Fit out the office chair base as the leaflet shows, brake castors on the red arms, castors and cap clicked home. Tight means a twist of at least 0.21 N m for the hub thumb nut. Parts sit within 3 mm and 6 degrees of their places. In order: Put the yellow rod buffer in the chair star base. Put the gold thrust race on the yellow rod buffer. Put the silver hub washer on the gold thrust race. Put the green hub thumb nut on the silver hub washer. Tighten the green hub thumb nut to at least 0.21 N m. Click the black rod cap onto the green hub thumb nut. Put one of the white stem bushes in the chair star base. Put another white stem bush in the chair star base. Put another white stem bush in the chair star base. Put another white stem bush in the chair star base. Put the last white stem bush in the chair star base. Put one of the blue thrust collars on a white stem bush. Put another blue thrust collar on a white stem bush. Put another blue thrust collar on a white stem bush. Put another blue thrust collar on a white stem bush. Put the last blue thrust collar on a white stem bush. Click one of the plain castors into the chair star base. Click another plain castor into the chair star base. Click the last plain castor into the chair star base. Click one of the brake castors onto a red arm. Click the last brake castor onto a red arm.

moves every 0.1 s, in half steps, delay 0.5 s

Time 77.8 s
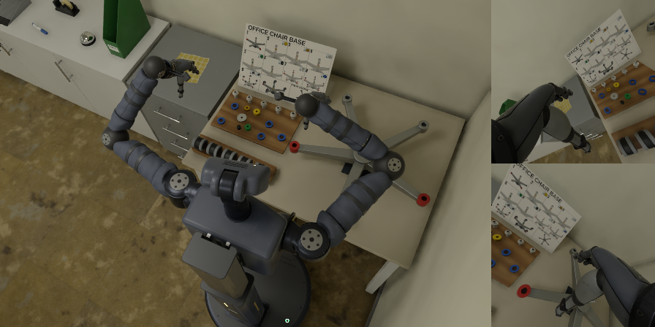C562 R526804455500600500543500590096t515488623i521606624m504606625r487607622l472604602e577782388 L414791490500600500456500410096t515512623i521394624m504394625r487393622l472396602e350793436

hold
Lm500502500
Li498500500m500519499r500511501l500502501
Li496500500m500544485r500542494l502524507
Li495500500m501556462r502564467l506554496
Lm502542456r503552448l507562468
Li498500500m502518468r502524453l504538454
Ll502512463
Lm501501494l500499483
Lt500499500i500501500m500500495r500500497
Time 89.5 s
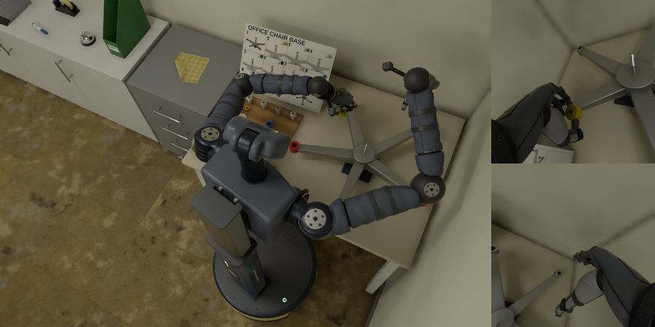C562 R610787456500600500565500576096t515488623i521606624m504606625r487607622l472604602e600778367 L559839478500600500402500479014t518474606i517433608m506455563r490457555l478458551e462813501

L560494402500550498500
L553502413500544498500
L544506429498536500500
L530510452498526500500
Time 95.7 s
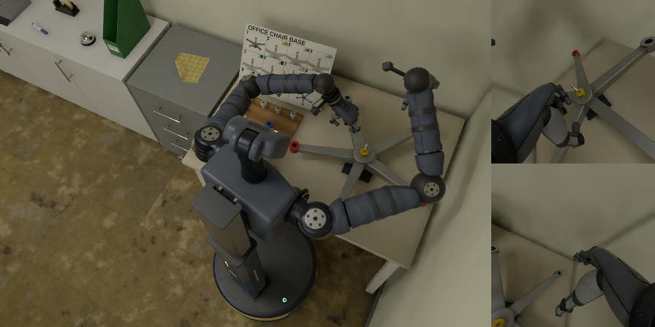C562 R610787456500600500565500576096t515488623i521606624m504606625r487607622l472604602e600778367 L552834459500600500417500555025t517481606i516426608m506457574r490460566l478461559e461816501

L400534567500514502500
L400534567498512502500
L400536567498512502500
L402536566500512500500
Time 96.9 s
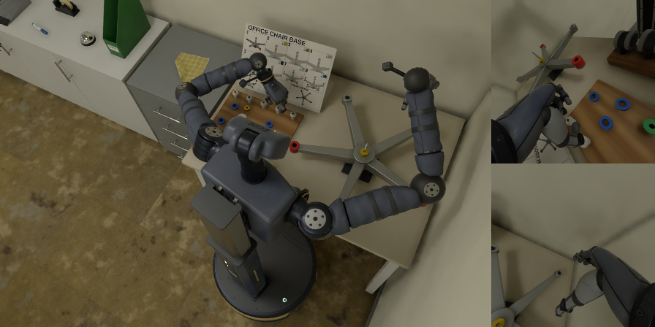C562 R610787456500600500565500576096t515488623i521606624m504606625r487607622l472604602e600778367 L488855503500600500436500577025t517481606i516426608m506457574r490460566l478461559e401815497

L457538530500508502500
L477526516
L491512506
L498504500
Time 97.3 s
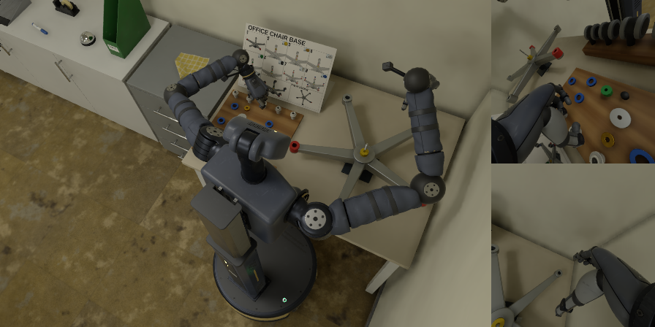C562 R610787456500600500565500576096t515488623i521606624m504606625r487607622l472604602e600778367 L466866517500600500443500582025t517481606i516426608m506457574r490460566l478461559e393814493

hold
hold
L502510500t500498500i500502500
L502524498i501503499r500500499
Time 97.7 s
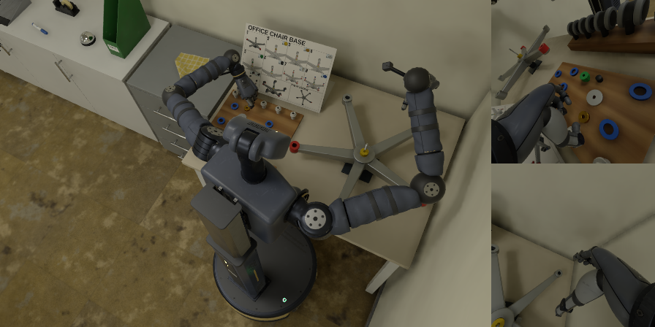C562 R610787456500600500565500576096t515488623i521606624m504606625r487607622l472604602e600778367 L460872522500600500446500584025t517481606i516426608m506457574r490460566l478461559e393815493

L502540498t500498500i500502500r500499500
L502548498t500498499i501503499r500500499
L502544498t500499500i500499500r500500501
L500528500i500499500
L498514500
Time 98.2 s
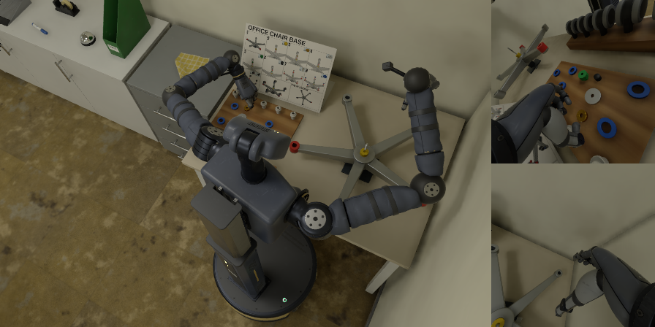C562 R610787456500600500565500576096t515488623i521606624m504606625r487607622l472604602e600778367 L460875522500600500446500584023t517480606i517428608m506457574r490460566l478461559e393816493

hold
hold
L500502500
Lt501496500i500503501
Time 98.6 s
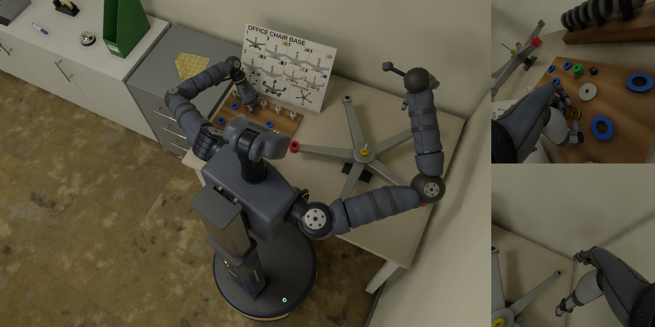C562 R610787456500600500565500576096t515488623i521606624m504606625r487607622l472604602e600778367 L460883521500600500446500584020t517478606i517429607m506457574r490460566l478461559e395819492

Lt501488500i501511501
hold
Li501510501
Lt499503499i500501499r500500499
Lt500499497i501505497m500500498r500500497l501500498
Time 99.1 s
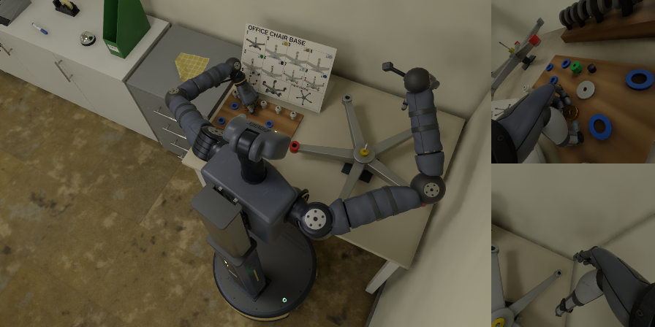C562 R610787456500600500565500576096t515488623i521606624m504606625r487607622l472604602e600778367 L460883521500600500446500584018t517476606i517429607m506457574r490460566l478461559e395819492

Lt501494496i502508495m500500497
Lm500500497r500500497l501499497
L500500500t501490497i502510497m500500497r500500497
L500492500m500500497r500500497l501500498
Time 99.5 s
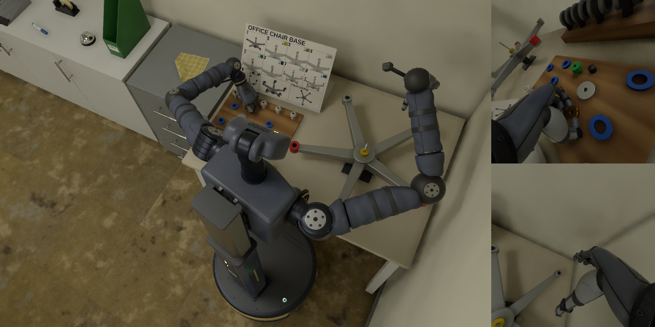C562 R610787456500600500565500576096t515488623i521606624m504606625r487607622l472604602e600778367 L460883521500600500446500584012t517472608i517435609m506457574r490460566l478461559e395819492

L500482498i501511496m500500497r500500497l500500498
L504464497m500500497r500500497l500500498
L511448492e492478501
L529430481500498500500m500500497r500499497l500499498e497476505
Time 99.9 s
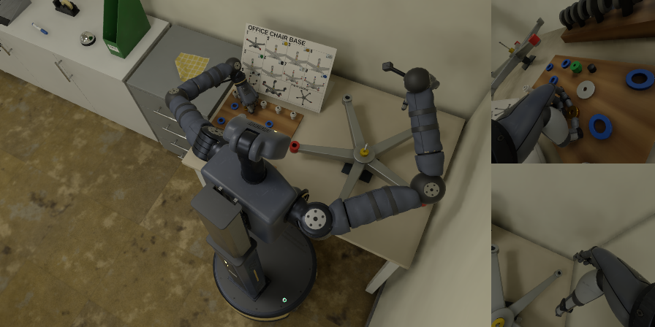C562 R610787456500600500565500576096t515488623i521606624m504606625r487607622l472604602e600778367 L460884522500600500446500584011t518472606i518435607m506457571r490460563l479460556e395819492

L547418469500496500500e503480508
L568420457500496500500m500500497l500499498
L580428447500494500500
L589436441m500499498r500499499l500499498
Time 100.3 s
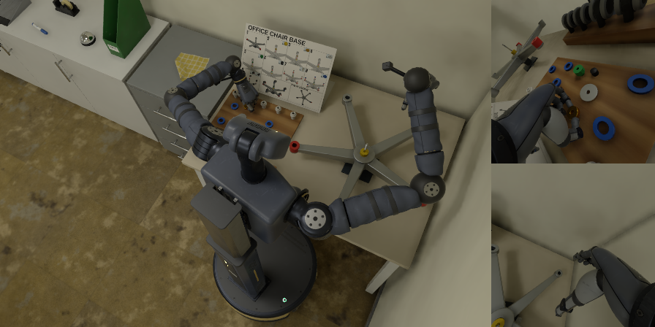C562 R610787456500600500565500576096t515488623i521606624m504606625r487607622l472604602e600778367 L461877521500600500446500584011t518472607i517436608m506456567r490460559l479460554e394816493

L593442441498496498500
L595450438498496498500
L597454438500494500500m500499500r499499499e565508525
L598458436500494500500
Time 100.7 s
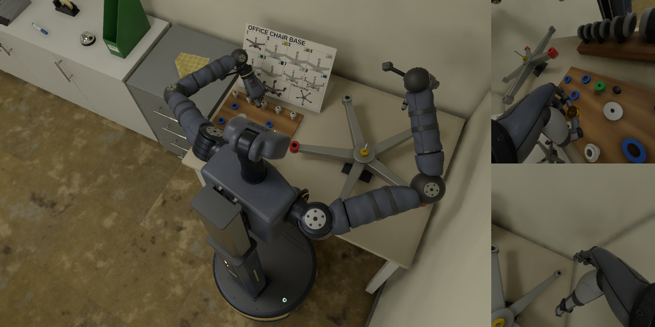C562 R610787456500600500565500576096t515488623i521606624m504606625r487607622l472604602e600778367 L476859511499600501443499582011t518472607i517435608m506456564r490459557l478459552e396814495

L598462436
L598466434500496498500
L598468436500494498500
L600470435500494500500
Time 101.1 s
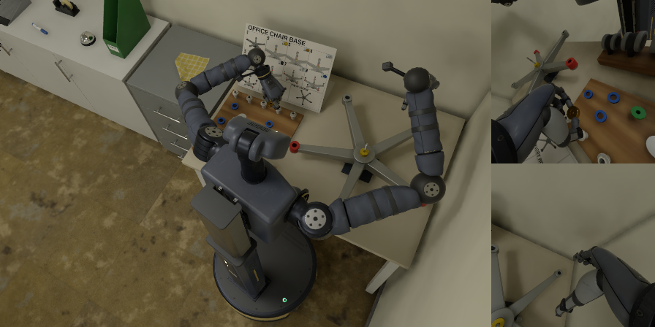C562 R610787456500600500565500576096t515488623i521606624m504606625r487607622l472604602e600778367 L497848497499600500440499580012t518472607i517435608m506455563r490458556l478458551e409817500

L600472433500496500500e603488506
L602474433500496498500
L602476435500494498500
L602478433500494498500
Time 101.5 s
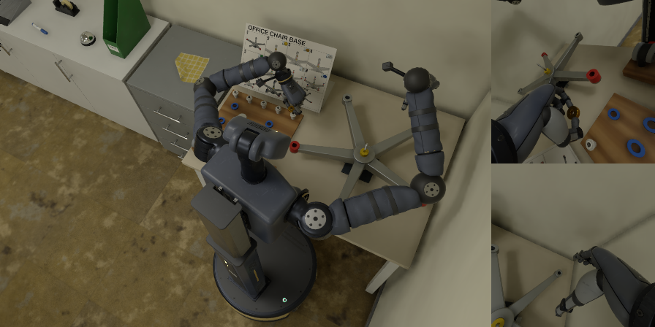C562 R610787456500600500565500576096t515488623i521606624m504606625r487607622l472604602e600778367 L515842485500600500438500578012t518472607i517435608m506455563r490458556l478458550e428818504

L600480433
L600484433500496500500
L602486433500494500500
L604490433502494498500
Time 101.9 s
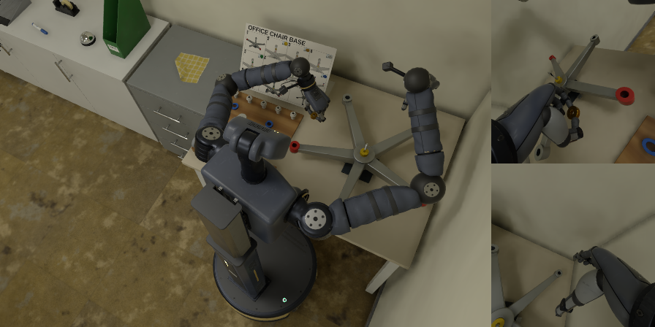C562 R610787456500600500565500576096t515488623i521606624m504606625r487607622l472604602e600778367 L537836471499600500435500576012t518472607i517435608m506455563r490458556l478458550e451816503

L600494435502496498500e588474450
L589502441500496498500t499491496i502511494r500499500
L573510452500496498500
L549514469
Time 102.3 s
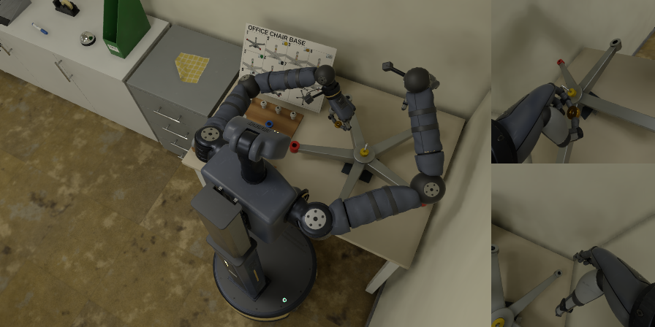C562 R610787456500600500565500576096t515488623i521606624m504606625r487607622l472604602e600778367 L558833456499600500433499574012t518472607i517435608m506455563r490458556l478458550e474813496

L527514483500498498500
L513510494
hold
hold
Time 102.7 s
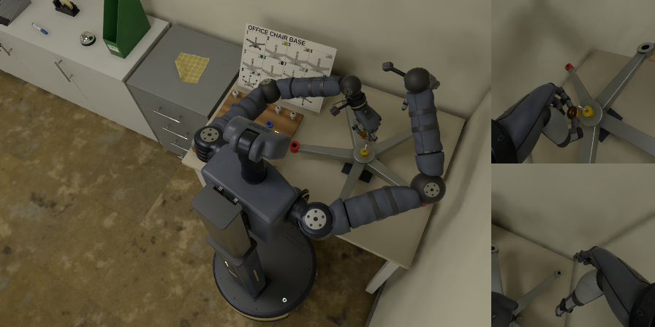C562 R610787456500600500565500576096t515488623i521606624m504606625r487607622l472604602e600778367 L577833443499600500431499572012t518472607i517435608m506455563r490457556l478458550e491808485

hold
L494504499
L488510500
L484516501
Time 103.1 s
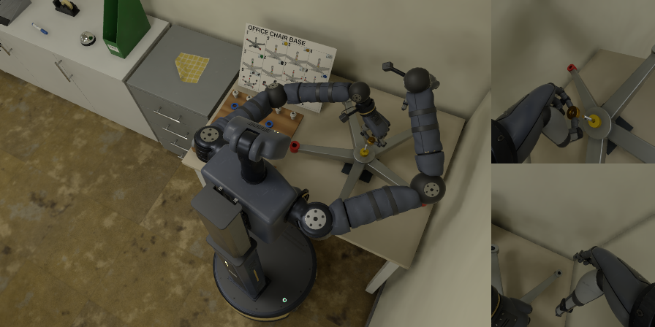C562 R610787456500600500565500576096t515488623i521606624m504606625r487607622l472604602e600778367 L581835441500600500430500571012t518472607i517435608m506455563r490457556l478458550e494809482

L484518501
L488518500
L496516501
L500512500
L500512500
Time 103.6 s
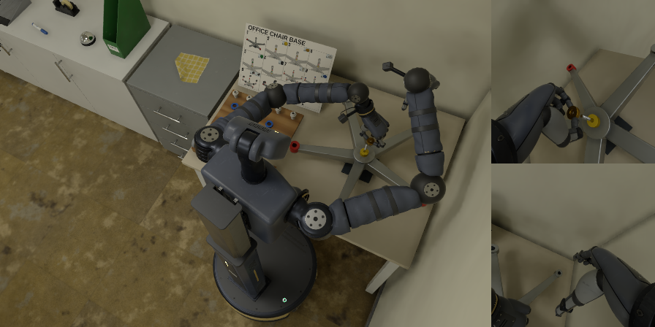C562 R610787456500600500565500576096t515488623i521606624m504606625r487607622l472604602e600778367 L580837441500600500430500571012t518472607i517435608m506455563r490457556l478458550e492811483

L498506500
hold
hold
L498514500
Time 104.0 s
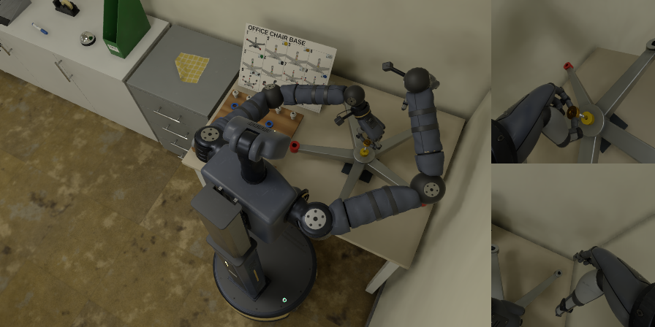C562 R610787456500600500565500576096t515488623i521606624m504606625r487607622l472604602e600778367 L578840441500600500430500571012t518472606i517435608m506455563r490457556l478458550e491813484

L498530500
L498548500
L498558500
L498548500
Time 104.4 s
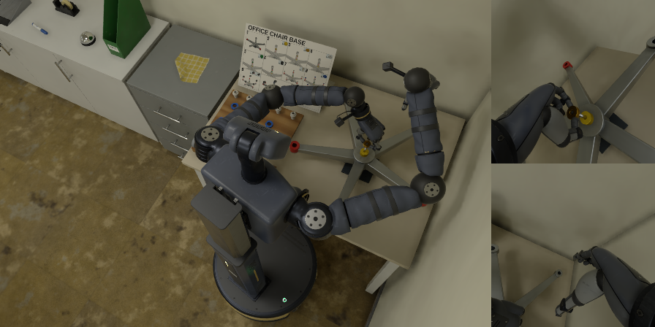C562 R610787456500600500565500576096t515488623i521606624m504606625r487607622l472604602e600778367 L578841441500600500430500571012t518472606i517435608m506455563r490457556l478458550e491814484

L498530500
L500514500
hold
hold
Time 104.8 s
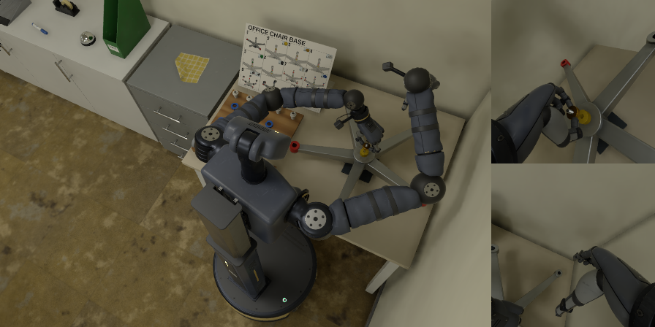C562 R610787456500600500565500576096t515488623i521606624m504606625r487607622l472604602e600778367 L578849441500600500430500571012t517472606i517435608m506455563r490457556l478458550e489819483

R500488500 Lt500496499i501506498
R500476500 Lt500501500i500501500
R498470500 Lt500502500i500499500
R498472500 L498500500t500503500i500497500
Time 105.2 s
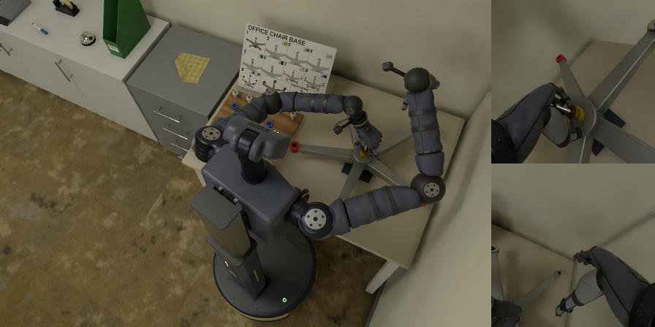C562 R610787456500600500565500576096t515488623i521606624m504606625r487607622l472604602e600778367 L578854441500600500430500571011t517471606i518436607m506455563r490457556l478458550e489821483

R500482500 L500488500t500504500i500496500
L500472500t499508501i499492500m500501503r500501502l500501501e503478506
R500498500 L500448500t498509501i498489500m500501506r500500504l501502505
L498432500t499507500i499492500r500501504l500502504
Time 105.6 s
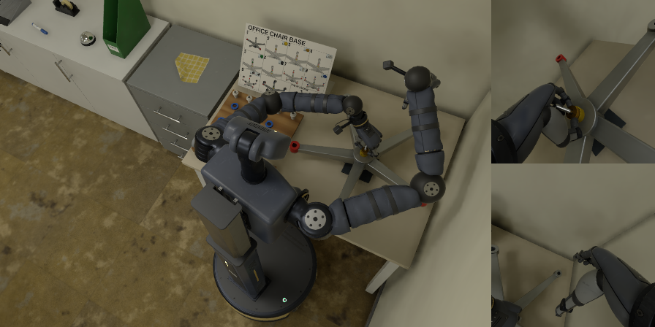C562 R610784456500600500565500576096t515488623i521606624m504606625r487607622l472604602e599776368 L578854441500600500430500571012t517472606i518435607m506455563r490457556l478458550e489821483

L498422500m500500506r500503504l501502506
L491424504m500500505r500502504
L457444522m500501505r500501505l501500504
L422466542500498500500l500500502
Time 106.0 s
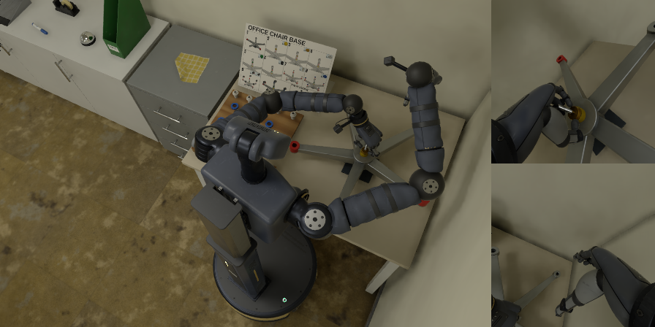C562 R610781456500600500565500576096t515488623i521606624m504606625r487607622l472604602e599774368 L578850441500600500430500571022t516479607i517429607m506455564r490458557l478459551e489817484

L398492557500496500500
L387508561r500500501l500500501e393516560
L385520561500498502500
L387524561498498502500
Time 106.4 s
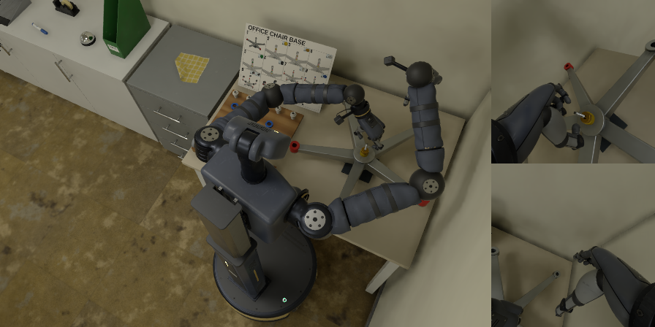C562 R610781456500600500565500576096t515488623i521606624m504606625r487607622l472604602e599774368 L576835442500600500430500572029t516483607i516423607m506456572r490460563l479461557e488810487

L389528561498498502500
L389530561500498502500
L389532559500498500500
L389534559498498500500
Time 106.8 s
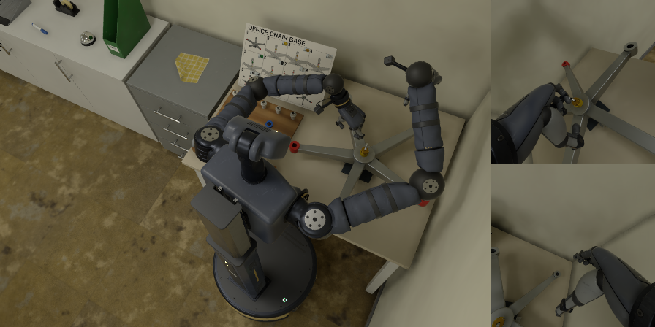C562 R610781456500600500565500576096t515488623i521606624m504606625r487607622l472604602e599774368 L555833454501600500429500570029t516483607i516423607m506457574r490460565l478461559e467814499

L389534559500498502500
L389534559500498502500
L391536558500498502500e372480476
L391538558500498502500
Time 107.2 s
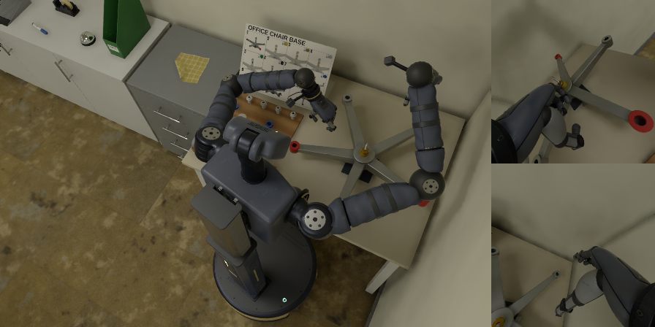C562 R610781456500600500565500576096t515488623i521606624m504606625r487607622l472604602e599774368 L531839467500600500427500569029t516483607i516423607m506457574r490460566l478461560e440819504

L393538558500496502500
L393540558
L393542558500498500500
L393544558500498500500
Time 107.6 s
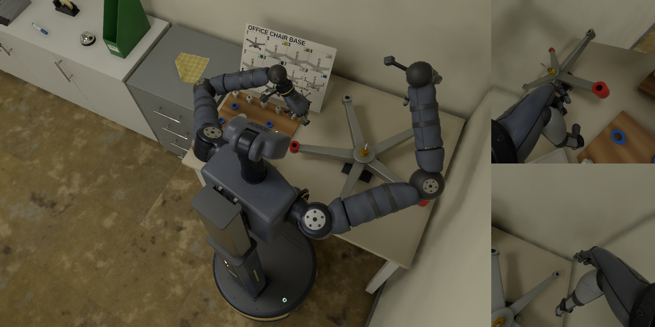C562 R610781456500600500565500576096t515488623i521606624m504606625r487607622l472604602e599774368 L508846479501600500426500567029t516483607i516423607m506457574r490460566l478461560e412818501

L395546558500498500500
L398548555500498502500
L409550549500498502500
L426548540500498500500
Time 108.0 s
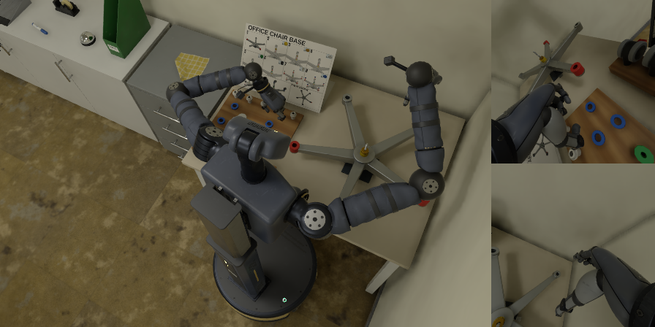C562 R610781456500600500565500576096t515488623i521606624m504606625r487607622l472604602e599774368 L485855492500600500425500566029t516483607i516423607m506457574r490460566l478461560e390810492

L452538527
L472526515
L489514506500500502500
hold
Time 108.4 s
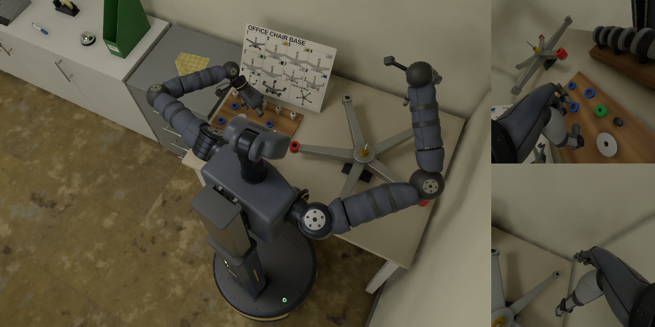C562 R610781456500600500565500576096t515488623i521606624m504606625r487607622l472604602e599774368 L463865504500600500424500564029t516483607i516423607m506457574r490460566l478461560e379800484

hold
hold
hold
L502512498
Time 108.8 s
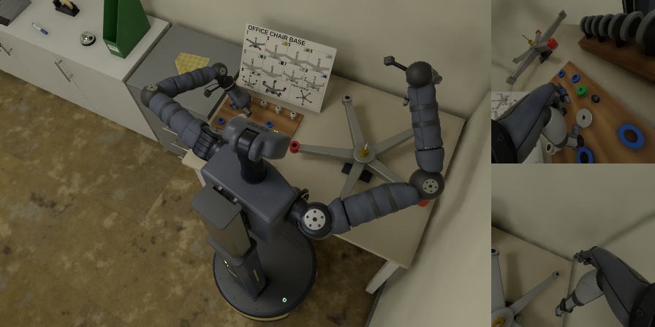C562 R610781456500600500565500576096t515488623i521606624m504606625r487607622l472604602e599774368 L453872509500600500423500564029t516483607i516423607m506457574r490460566l478461560e378799483

L502526498
L502542498
L502550500
L502544500
L500528500
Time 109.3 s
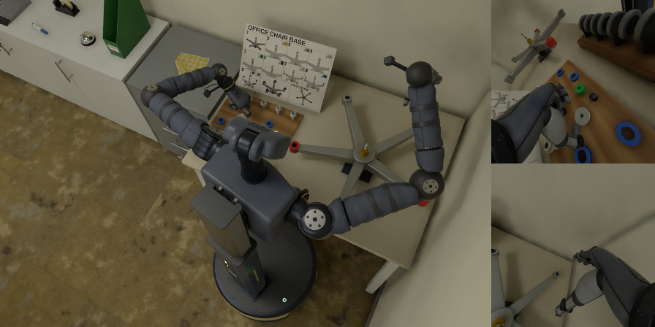C562 R610781456500600500565500576096t515488623i521606624m504606625r487607622l472604602e599774368 L453872509500600500423500564029t516483607i516423607m506457574r490460566l478461560e378800483

L498514498
hold
Lt501500500
hold
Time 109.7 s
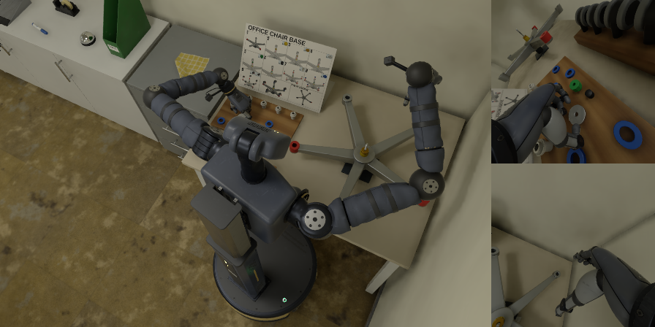C562 R610781456500600500565500576096t515488623i521606624m504606625r487607622l472604602e599774368 L454881509500600500423500564029t516483607i516423607m506457574r490460566l478461560e380804485

Lt502497500i500504501
Lt502490500i501511501
Lt501495499i500504499m500500499l501500499
L500504500t501492498i501507498m500500497r500500497l501500497
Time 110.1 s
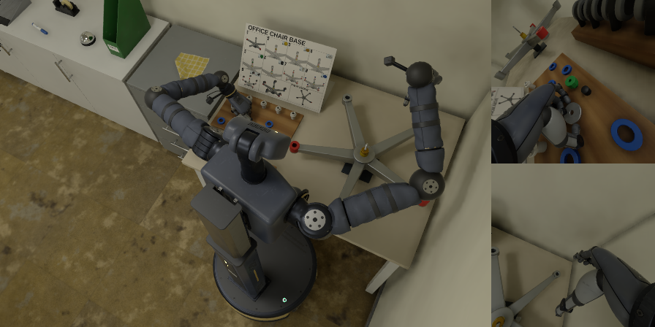C562 R610781456500600500565500576096t515488623i521606624m504606625r487607622l472604602e599774368 L454883509500600500423500564028t515483607i516423607m506457574r490460566l478461560e380804485

Lt501489497i502509497
L500494500m500500497r500500497
L500484500i501510497m500500497r500500497l501500497
L504464497t500489497i501512496m500500497
L511448494m500500497r500500497
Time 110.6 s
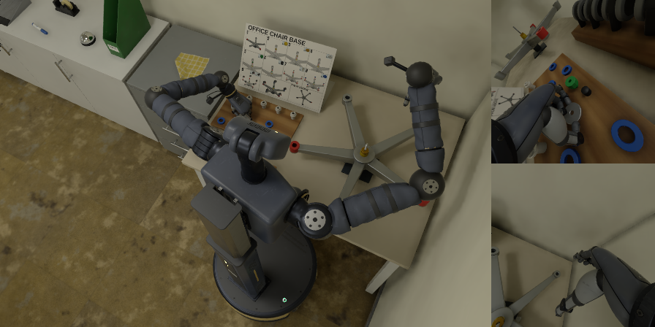C562 R610781456500600500565500576096t515488623i521606624m504606625r487607622l472604602e599774368 L454883509500600500423500564022t516479606i517427607m506457574r490460566l479461559e380804485

L530430485m500500497r500499497l500500498
L552420474500502500500
L571420463t500488496m500500497r500499497l500499498
L586426456500502500500
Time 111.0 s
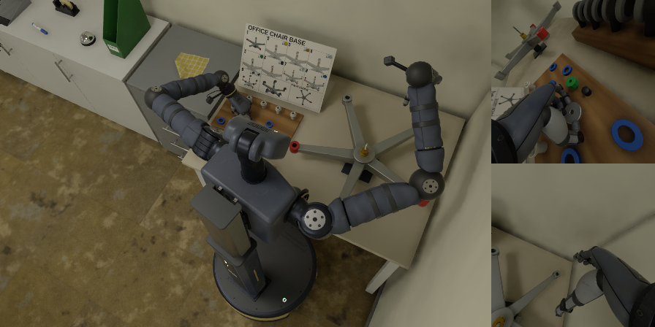C562 R610781456500600500565500576096t515488623i521606624m504606625r487607622l472604602e599774368 L454881509500600500423500564021t517478607i517427607m506457570r490460562l479461556e379803484

L593436451500502500500e547536534
L596444448498504500500m500499498r499499499l500499499e560536542
L600450447e571540544
L602454447500502498500
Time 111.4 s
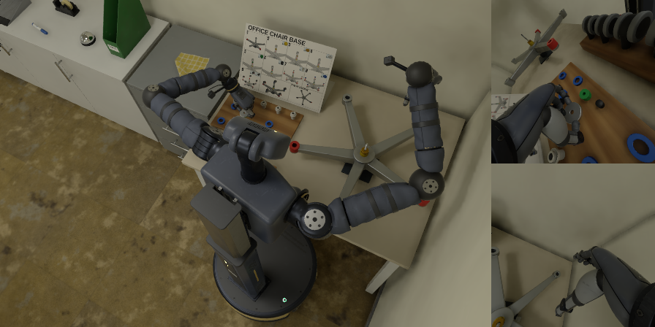C562 R610781456500600500565500576096t515488623i521606624m504606625r487607622l472604602e599774368 L462866505500600500424500564021t517478607i517427607m506457566r490459558l479461553e380802485

L604458447m500499499r500499499l500499499
L604462445500502500500
L606464444500502500500
L606468444500502500500
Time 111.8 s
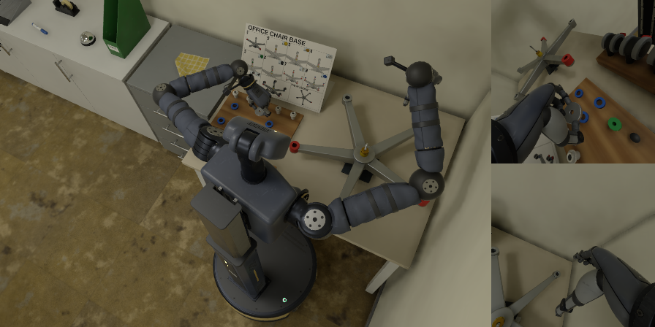C562 R610781456500600500565500576096t515488623i521606624m504606625r487607622l472604602e599774368 L481853494499600500425500566021t517478607i516427607m506456564r490458557l479459552e392810493

L606470444500502498500e617504520
L606472444500502498500e620498511
L606472444500502498500e622492502
L606476444500502500500e621486495
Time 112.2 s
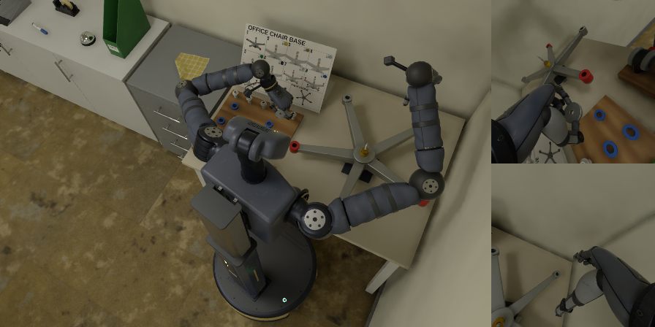C562 R610781456500600500565500576096t515488623i521606624m504606625r487607622l472604602e599774368 L506844481499600500426499567022t517478607i516427607m506455562r490457556l478458551e415817502

L608478444500502500500
L607480442500502498500
L607484442500502498500
L608486444500502498500
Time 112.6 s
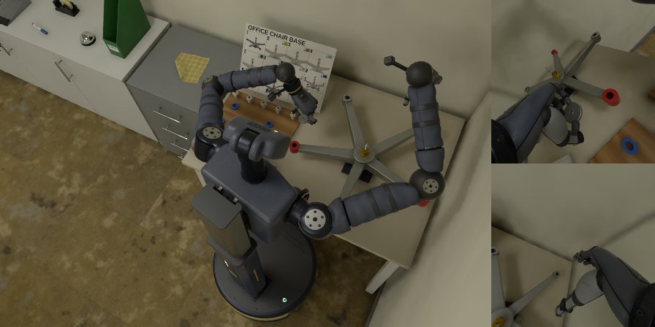C562 R610781456500600500565500576096t515488623i521606624m504606625r487607622l472604602e599774368 L526838471500600500427500568022t517478607i516427607m506455562r490457556l478458551e442817504

L608490444502502498500
L606494446502502498500
L593502451500502498500
L578510460500502498500
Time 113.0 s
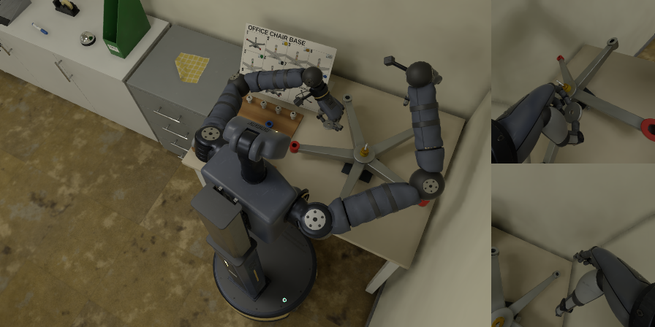C562 R610781456500600500565500576096t515488623i521606624m504606625r487607622l472604602e599774368 L549834458499600500428500570022t517478607i516427607m506455562r490457556l478458551e467814499

R498500500 L552514474
L530514486
L511510496
hold
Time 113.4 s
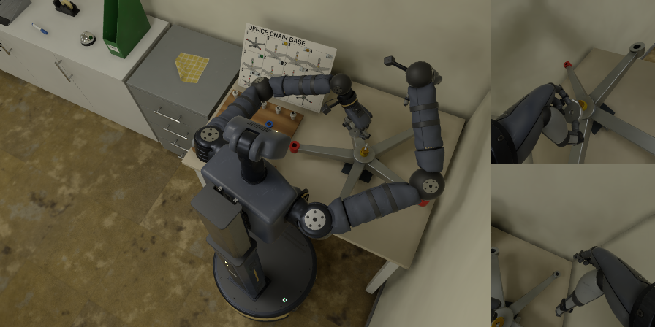C562 R610781456500600500565500576096t515488623i521606624m504606625r487607622l472604602e599774368 L572832446499600500429499571022t517478607i516427607m506455562r490457556l478458551e488810487

hold
hold
L494504501
L486510502
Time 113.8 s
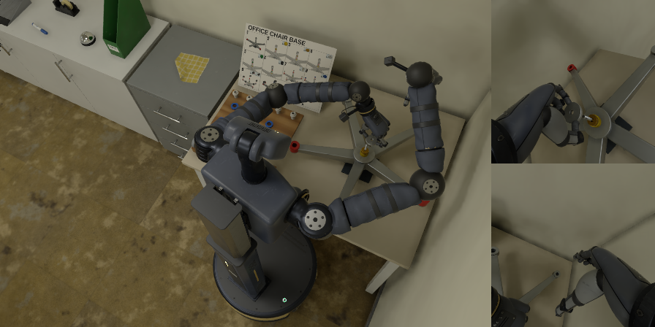C562 R610781456500600500565500576096t515488623i521606624m504606625r487607622l472604602e599774368 L582835441499600500430500571022t517478607i516427607m506455562r490457556l478458551e495809481

L480514502e482506515
L478518502
L484518501
L494518501
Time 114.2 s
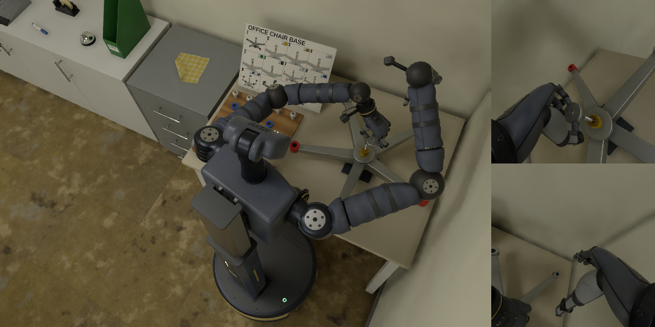C562 R610781456500600500565500576096t515488623i521606624m504606625r487607622l472604602e599774368 L582835441500600500430500571022t517478607i516427607m506455562r490457556l478458551e494810481

L500512500
L500510500
hold
hold
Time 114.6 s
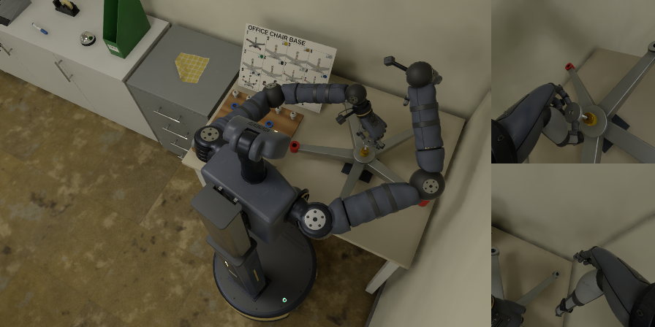C562 R610781456500600500565500576096t515488623i521606624m504606625r487607622l472604602e599774368 L578838441500600500430500571022t517478607i516427607m506455562r490457556l478458551e491812484

L500500500
hold
L500502500
L500512500
